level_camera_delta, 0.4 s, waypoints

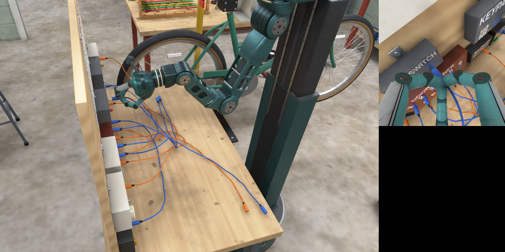R -217 673 903, -77 63 11, 57 59 57, 1, tips 0 -6 134, 9 5 137, -9 5 138. Base. Camera 938, 3 66 75, 100 -5 0

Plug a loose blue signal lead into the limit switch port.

R492505497500500500499t500504498i490494492m511494492 B500500500
